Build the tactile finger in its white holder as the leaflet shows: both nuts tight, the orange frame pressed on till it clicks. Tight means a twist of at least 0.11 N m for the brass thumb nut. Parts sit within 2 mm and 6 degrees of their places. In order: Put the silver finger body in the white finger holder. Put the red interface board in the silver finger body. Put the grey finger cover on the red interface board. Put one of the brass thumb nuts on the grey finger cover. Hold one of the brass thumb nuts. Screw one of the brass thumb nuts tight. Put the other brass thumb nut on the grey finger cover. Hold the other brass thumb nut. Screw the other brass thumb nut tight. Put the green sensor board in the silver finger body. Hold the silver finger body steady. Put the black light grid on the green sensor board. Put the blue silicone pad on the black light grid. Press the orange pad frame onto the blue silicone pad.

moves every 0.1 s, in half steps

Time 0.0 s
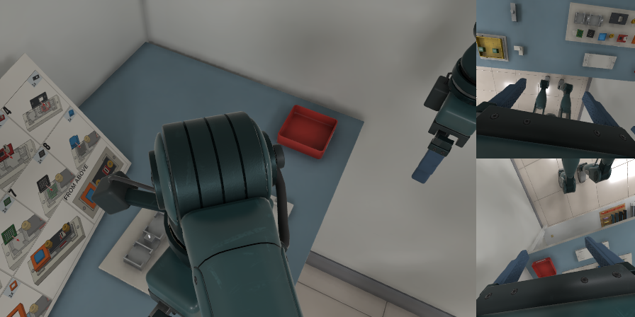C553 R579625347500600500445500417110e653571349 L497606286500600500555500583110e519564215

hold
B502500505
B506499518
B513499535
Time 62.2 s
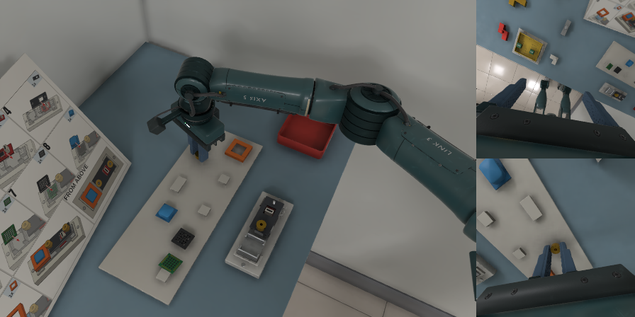C553 R484678384500600500430500571018e558624367 L469606250500600500522500598110e515563192

R515462486500482500500
R530472474500464500500
R547482463500440500500
R555488454499420498500
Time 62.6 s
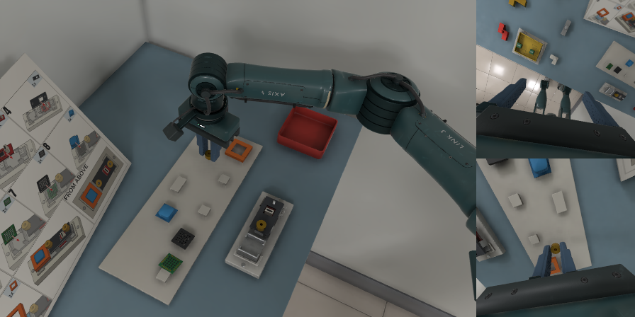C553 R491673378499600501411499545018e566622372 L469606250500600500522500598110e515563192

R562490449499404498500
R562490446499396498500
R565492447499392498500
R565494447499392498500
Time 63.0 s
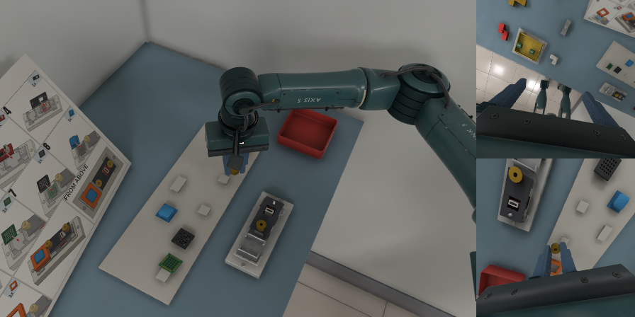C553 R505671367499600501404499472018e579621376 L469606250500600500522500598110e515563192

R563494448499394498500
R562494449499398498500
R557496450499406498500
R554498455499418498500
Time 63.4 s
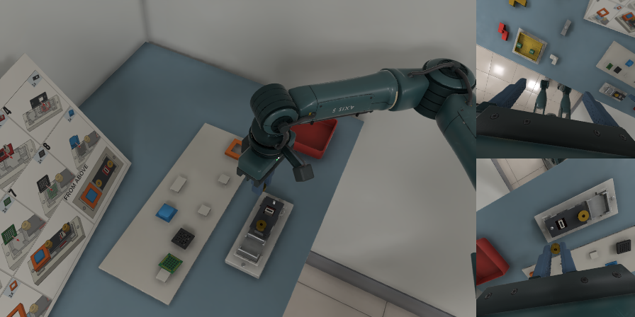C553 R516670358499600500440500420018e590620378 L469606250500600500522500598110e515563192

R540504466499444498500
R527508479499468498500
R513508490
R505504496500496500500
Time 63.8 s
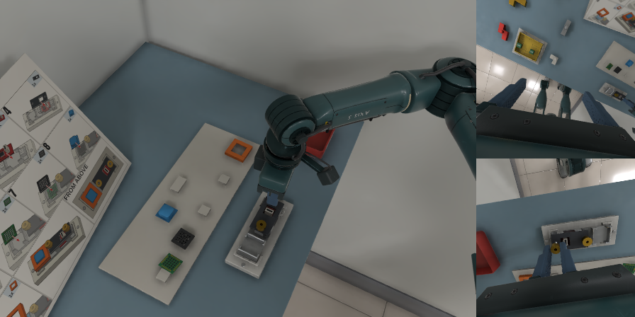C553 R523671354500600500465500406018e594620379 L469606250500600500522500598110e515563192

hold
hold
R499504498500502500500
R500506497
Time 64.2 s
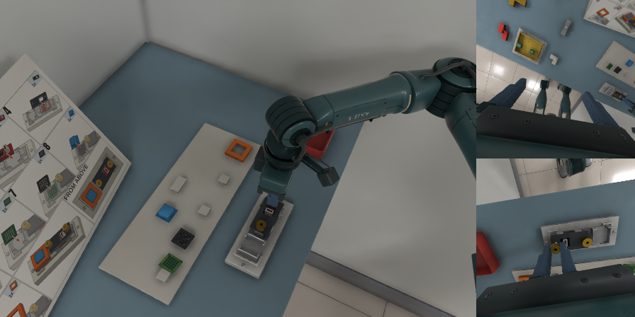C553 R523671353500600500465500406018e594620379 L469606250500600500522500598110e515563192

R502508499
R500508500
R500506500
R500504500500504500500
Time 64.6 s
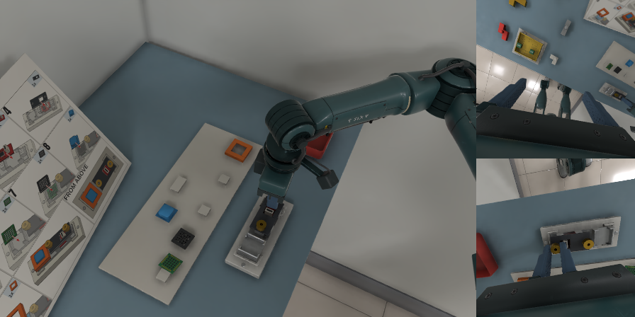C553 R523673353500600500464500407018e594620379 L469606250500600500522500598110e515563192

R500502500500514500500
R500502500500530500500
R500502500499562498500e498494501
R500502500499590498500
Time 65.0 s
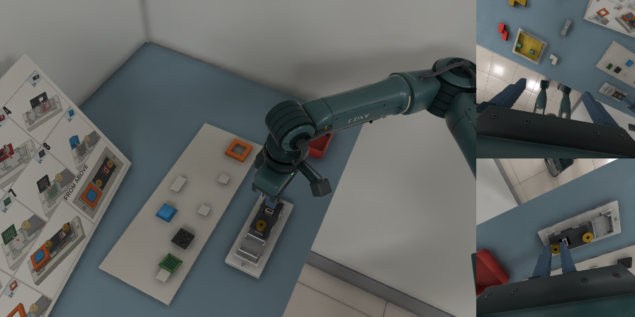C553 R523673353500600500443500418018e594620379 L469606250500600500522500598110e515564192

R500502500500604500500
R500502500500604500500
R500502500498604501500
R500502500500606500500
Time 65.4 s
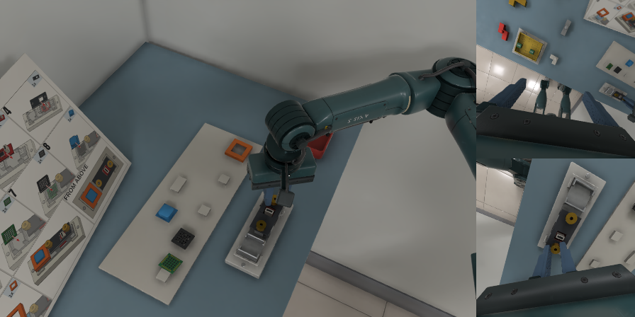C553 R523673353500600500401500490018e594620379 L469606250500600500522500598110e515564192

R500502500500606500500
R500502500500604500500
R500502500500604500500
R500500500500606500500
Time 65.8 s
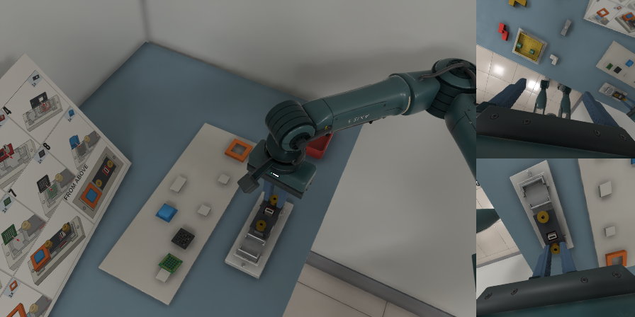C553 R523673353500600500421500561018e594620379 L469606250500600500522500598110e515564192

R500500500500606500500e501494502
R500500500500606500500
R500500500500606500500
R500500500499604498500
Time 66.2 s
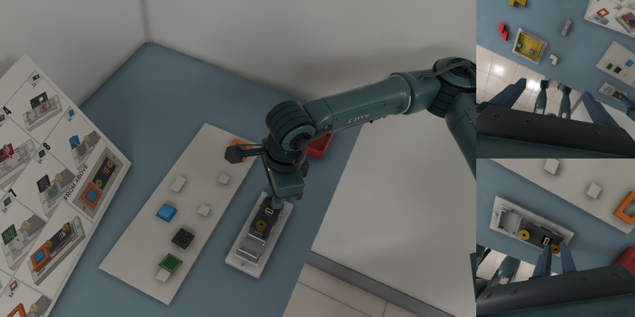C553 R523673353500600500486500599018e594620379 L469606250500600500522500598110e515564192

R500500500499606498500
R500500500500606500500
R500500500500606500500
R500500500500606500500
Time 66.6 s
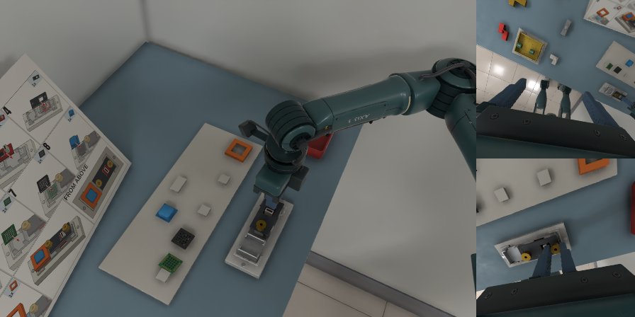C553 R523673353500600500559500581018e594620379 L469606250500600500522500598110e515564192

R500500500499604498500
R500500500499606498500e501494502
R500500500500608500500
R500500500500606500500
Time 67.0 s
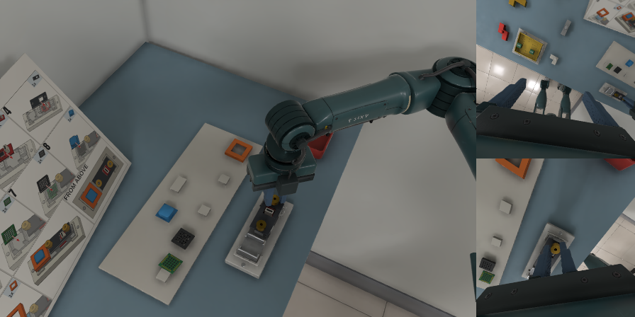C553 R523673353500600500597500526018e594619379 L469606250500600500522500598110e515564192

R500500500500604500500
R500500500499606498500
R500500500499606498500
R500500500500598500500
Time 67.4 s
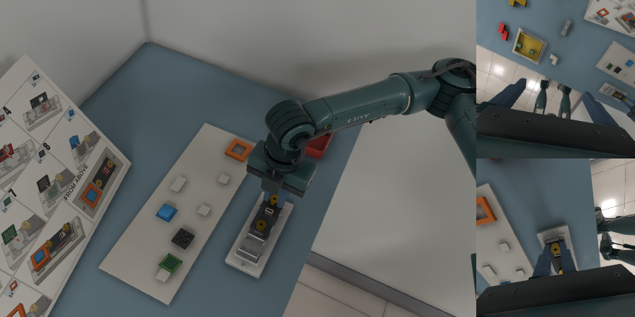C553 R523673353500600500583500444018e594620379 L469606250500600500522500598110e515564192

R500500500500564500500
hold
hold
hold
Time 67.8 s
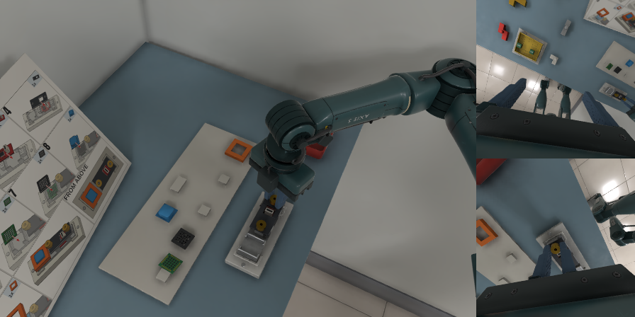C553 R523673353500600500571500429018e594620379 L469606250500600500522500598110e515564192

R500500500500486500510
R500500500500468500507
R500500500500434500500
R500500500500404500500
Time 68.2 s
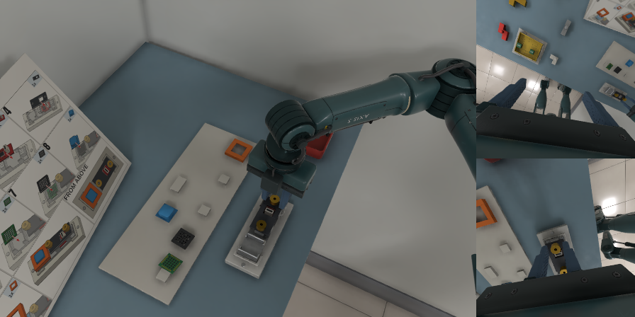C553 R523673353500600500590500457028e594620379 L469606250500600500522500598110e515564192

R500500500500392500500e501494502
R500500500500388500500
R500500500501386502500
R500500500501386502500
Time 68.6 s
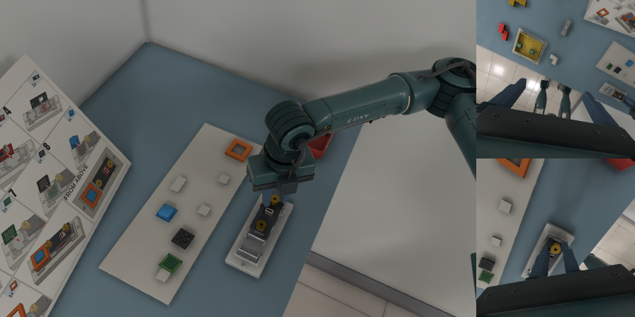C553 R523673353500600500593500537025e594620379 L469606250500600500522500598110e515564192

R500500500500386500500
R500500500500388500500
R500502500500386500500
R500500500500386500500
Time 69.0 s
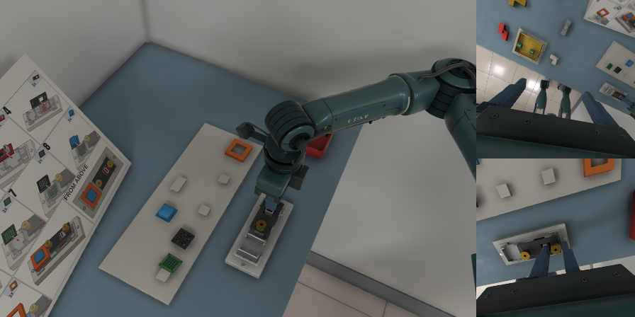C553 R523673353500600500536500593025e594620379 L469606250500600500522500598110e515564192

R500500500498386501500
R500500500498386501500e504492502
R500500500500386500500
R500498500501388502500
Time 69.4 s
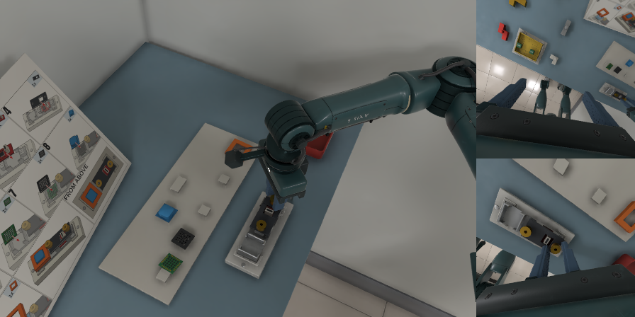C553 R523673353500600500456500590025e594619379 L469606250500600500522500598110e515564192

R500500500500386500500
R500500500500386500500
R500500500500388500500
R500500500498388501500
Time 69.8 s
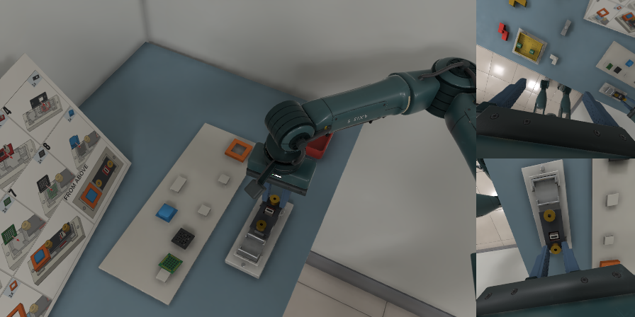C553 R523673353500600500404500528025e594620379 L469606250500600500522500598110e515564192

R500500500498388501500
R500500500500386500500
R500500500501386502500
R500500500500386500500e498494501
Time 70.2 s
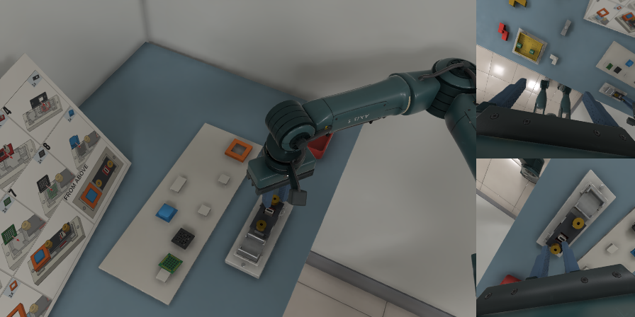C553 R523673353500600500414500448025e594620379 L469606250500600500522500598110e515564192

R500500500500388500500
R500500500500388500500
R500500500500386500500
R500500500500396500475
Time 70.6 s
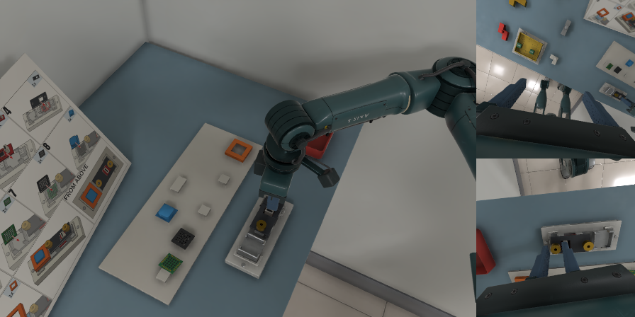C553 R523673353500600500479500402025e594619379 L469606250500600500522500598110e515564192

R500500500500446500500
R500500500500506500500
R500500500500560500500
R500500500500596500500
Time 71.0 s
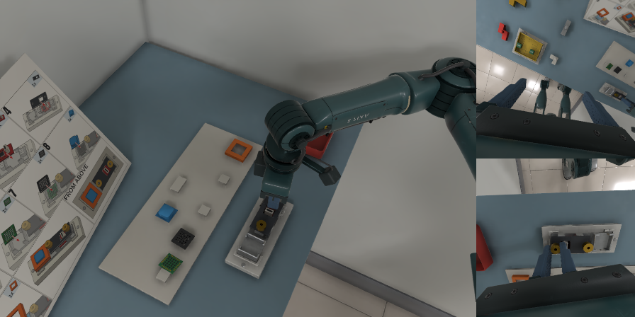C553 R523673353500600500466500406018e594620379 L469606250500600500522500598110e515564192

R500500500500610500500
R500500500500612500500
R500500500500612500500e501492502
R500500500500612500500
